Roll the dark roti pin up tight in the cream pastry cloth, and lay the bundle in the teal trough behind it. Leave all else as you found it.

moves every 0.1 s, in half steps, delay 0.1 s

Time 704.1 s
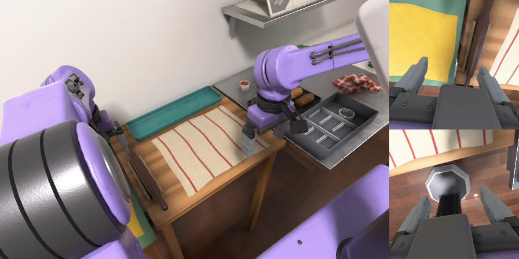C545 R538609344500600500586500551094e621547350 L436611340500600500586500551094e473532269

hold
L519492483
L547482457
L564474442
L560474444
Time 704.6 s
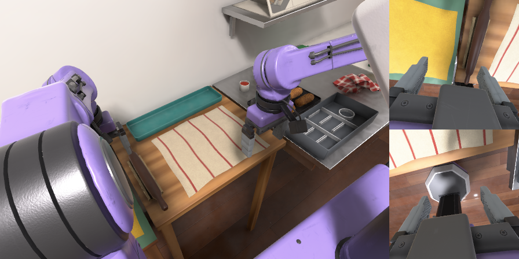C545 R538609344500600500586500551094e621547350 L440609336500600500586500551094e477529264

L549480455
L539492462497500497500e489488451
L533494468e405506423
L530488471499500499500e374518412
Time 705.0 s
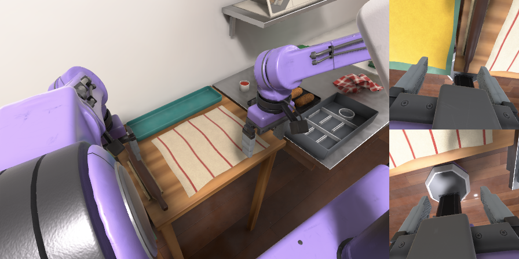C545 R538609344500600500586500551094e621547350 L448607329500600499586500551094e478526255

L532482470e376526412
L548474452e381542408
L574468435e379556404
L590462420e382570404
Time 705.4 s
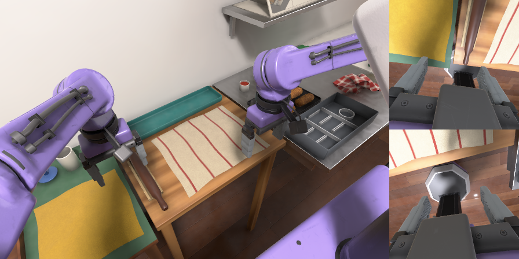C545 R538609344500600500586500551094e621547350 L455604323500600499586500551094e458531241

L587460417501500501500e405568420
L561472436e438550449
L535484464
hold
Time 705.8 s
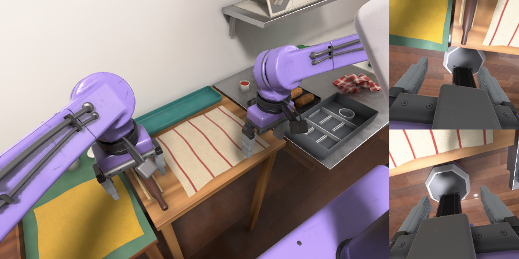C545 R538609343500600500586500551094e621547350 L466599312499600501586500551094e446540230

L506500497
hold
hold
hold
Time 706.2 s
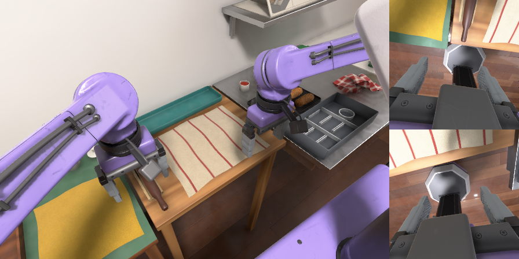C545 R538609344500600500586500551094e621547350 L466599312500600500586500551094e446540230

hold
B500500497
B500500488
B500500475
B500500461
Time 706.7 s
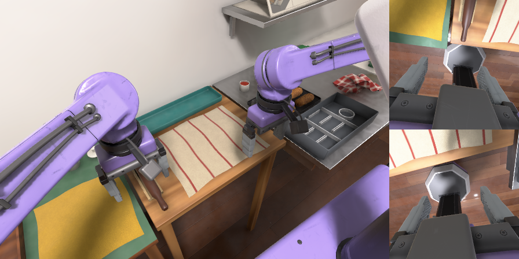C545 R539609344500600500587500549094e624547348 L467599313500600500587500549094e445540233

L503500503 B500500449
R503500500 B500500438
R503500500 B500500430
B500500423
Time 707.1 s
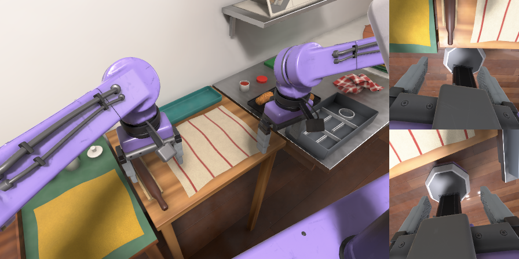C545 R552609345500600500593500536094e638547336 L477599325500600500593500536094e443540251

L503498500 B500500418
B500500415
B500500415
B500500416
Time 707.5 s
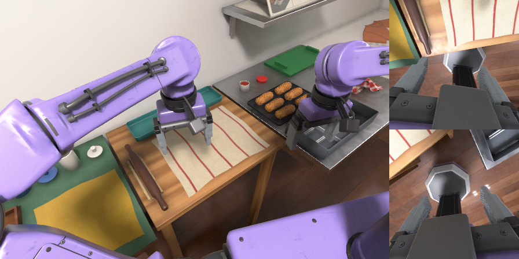C545 R573609343500600500599500515094e654547315 L494599341500600500599500515094e445540276

L500500500 B500500419
B500500425
B500500433
B500500442
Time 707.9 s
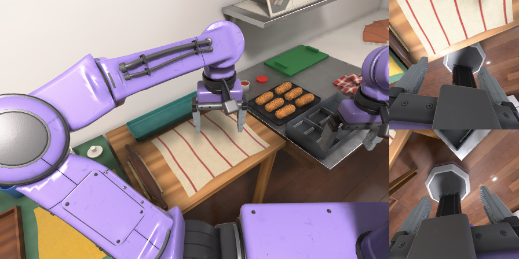C545 R591609337500600500600500493094e664547293 L515599352500600500600500493094e452540299

B500500453
L497500500 B500500465
B500500478
L496500499 B502500490
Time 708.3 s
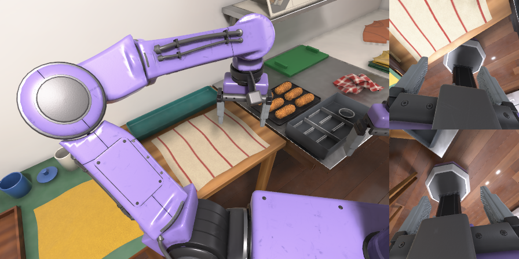C545 R601609332500600500598500481094e668547281 L527599356500600500598500481094e457540309

R497500500 B511500498
B527500501
B542500501
B549500501
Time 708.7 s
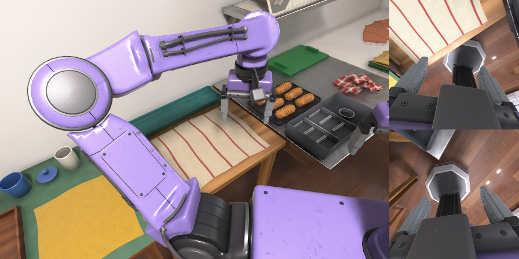C545 R602609336500600501598500480094e669547289 L528598361500600501598500480094e459540318

B545500500
R500498500 B532500500
B514500501
B502500508
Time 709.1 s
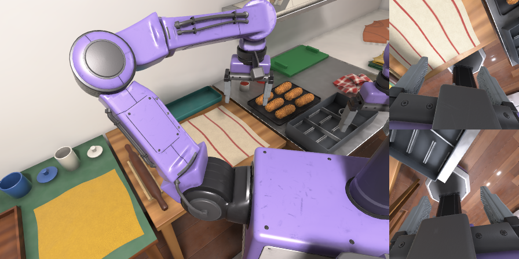C545 R606610354500600499598500480094e672547302 L532599379500600500598500480094e462540331

B498500519
L497498497 B499500533
R499502504 B500500546
B500500557
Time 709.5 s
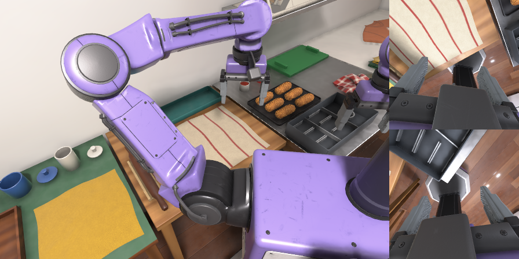C545 R601609355500600500599500486094e670547310 L526599375500600500599500486094e458540323

R497500500 B500500566
B500500574
L497500497 B500500580
R499500501 B500500584
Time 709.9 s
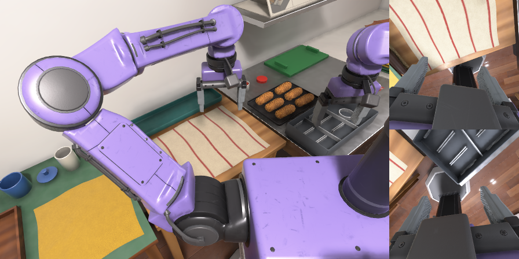C545 R586609362500600500600500504094e661547332 L508598367500600500600500504094e450540303

B500500585
B500500585
B500500583
B500500578
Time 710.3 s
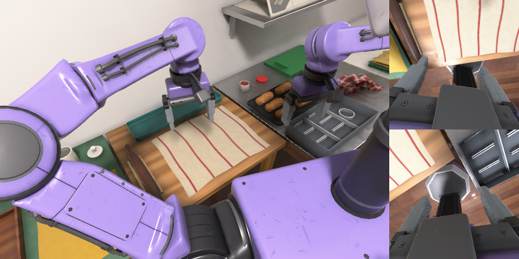C545 R565609366500600500596500527094e645546354 L488599353500600500596500527094e447540277

B500500572
B500500563
B500500554
L501498501 B500500542
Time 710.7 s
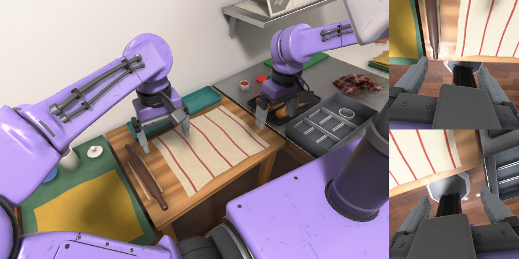C545 R548609366500600500589500545094e630546368 L474599338500600500589500545094e449540257

B500500529
R503500500 L503500503 B500500516
L503500503
hold
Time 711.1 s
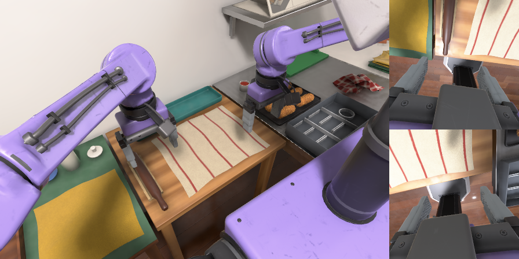C545 R541609365500600500586500552094e624546372 L470599332500600500586500552094e450540251

hold
hold
R500500500 L500500500
hold
hold
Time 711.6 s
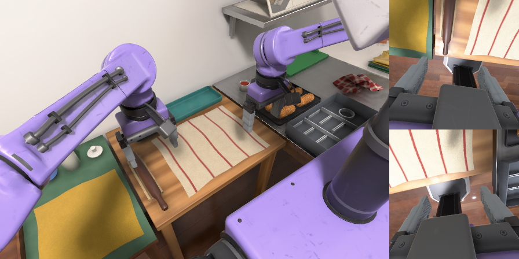C545 R541609365500600500586500552094e625547372 L470599332500600500586500552094e450540251

R506508506500484500491 L483518515500500500491e478518515
R509516511500470500483 L465536528500498500482e455536529
R513522518500456500500 L450552538e437556542
R513526521500450500491 L444560544500496500491e442556544
R515526522500448500500 L446566542
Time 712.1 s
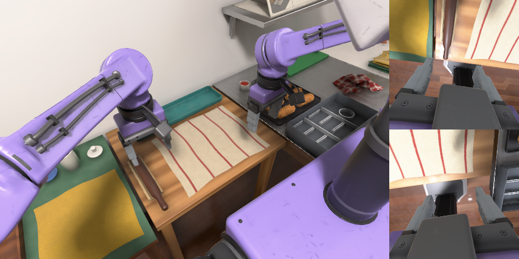C545 R543611366500600500577500564068e626550375 L466604336500600500585500552067e443546256

R517526519500448500491 L449568539500496500492
R517524519500448500500 L454572536
R516524521500448500492 L457576533500496500491
R516526521500448500500 L462582531e478532532
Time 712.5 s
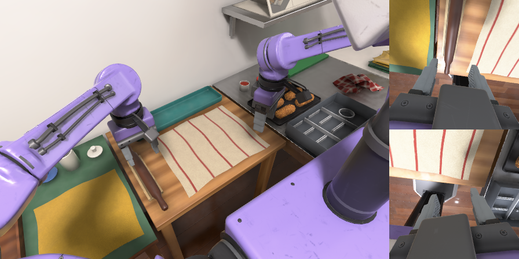C545 R545615370500600500556500583051e629556378 L458614342500600499584500554050e439551262

R516526521500450500491 L467584526501496501491
R516526521500450500500 L475588520
R516524518501452499500e515538517 L482584513
R512518514501464499500e510528513 L490564507
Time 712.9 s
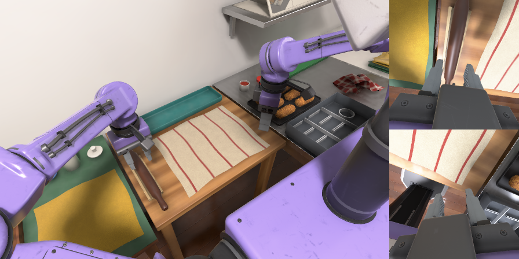C545 R548619373500600500532501595042e632561380 L453627346500600499583500555041e436556267

hold
hold
hold
hold
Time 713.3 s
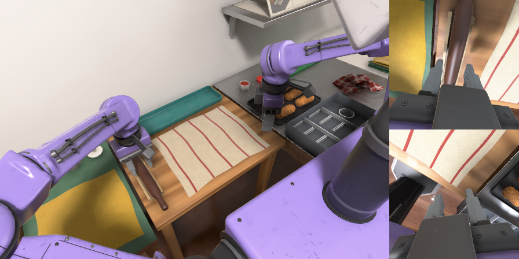C545 R549621374500600500520500598042e632564381 L452634347500600500583500555041e435557268

hold
L500528503
L499552504
L499566504500502500500e488526519
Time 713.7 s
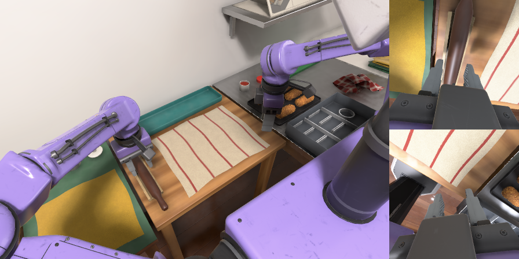C545 R549621374500600500520500598042e632564381 L452636347500600500583500555041e435558269

L499558504
L499538501
L500518500
hold
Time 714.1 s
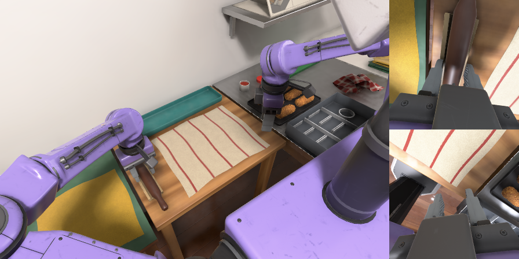C545 R549621374500600500520500598042e632564381 L452643348500600500584500555041e433561271

hold
hold
L500502500
L500500500500500500460
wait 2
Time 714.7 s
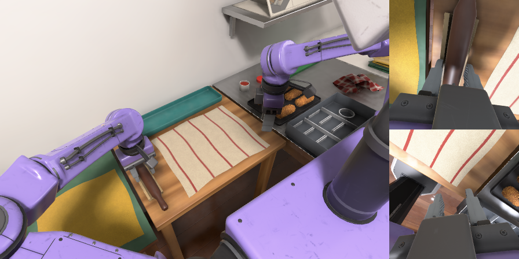C545 R549621374500600500520500598042e632564381 L452643348500600500584500555030e433561271

hold
L500496500
L500478500
R500500500500498500497 L503458503500502500500
R500504500500492500500 L516448510500516500500
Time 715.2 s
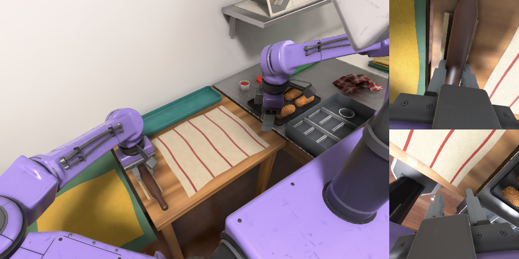C545 R549621374500600500520500598040e632564381 L452642348500600500584500555030e434560270

R500510500500484500500 L533448518500530500500
R500514500500478500500 L550460526500544500500e511490529
R500518500500474500500 L560472533500550500500e512494539
R500518500500474500500 L566482535499552499500e512498548
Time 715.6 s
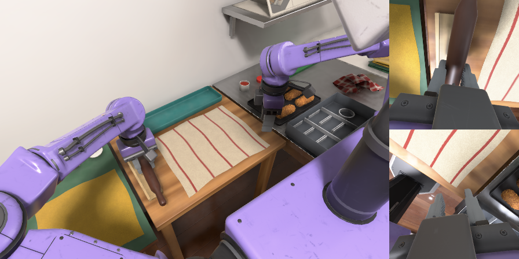C545 R549623374500600500512500599039e632565382 L456635350500600500591500541030e436558273

R500518500500472500496 L567490537500554500500e515500553
R500516500499472501500 L569492538500554500500
R501516499499472501500 L569496538501554499500
R501516499500474500500 L569498538501552499500
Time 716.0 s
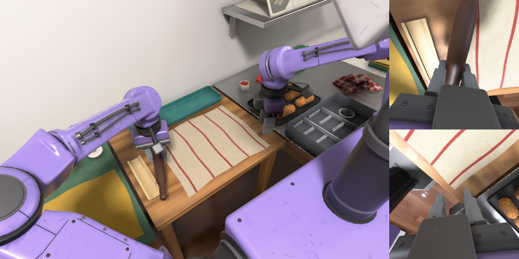C545 R549625374500600500498500600035e632567383 L467633356500600500599501514030e438557281

R501518499500474500496 L569500538501552499500
R500518500500474500500 L569504538500552500500e521510559
R500518500501474501500 L569504538500554500500
R500516500500474500500 L569506538500554500500
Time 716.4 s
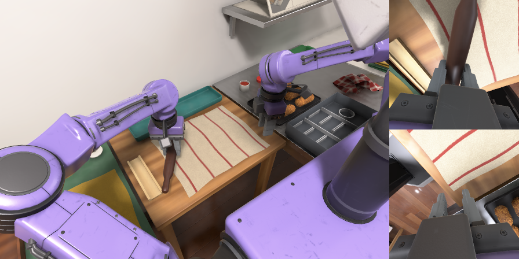C545 R549628374500600500484500599031e632569384 L477633362500600500599500486030e442558290

R500516500500474500496 L569506538500554500500
R500516500500474500500 L567508537501552499500
R500518500500474500500 L567510537501552499500e527524556
R500518500500474500500 L567514537501552499500
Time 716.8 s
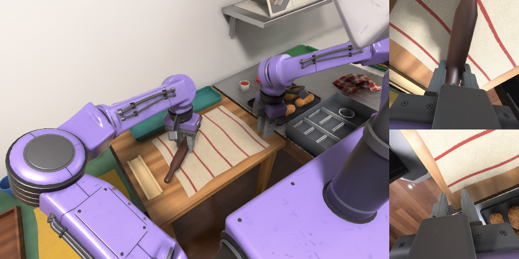C545 R549631374500600500470500595027e632570385 L487634368500600500591500458030e446560299

R500518500500472500497 L567516537500552500500
R500516500500472500500 L566520535500552500500
R500516500500472500500 L563526535500552500500
R500516500501474501500e502520507 L557534533501554499500e528540549
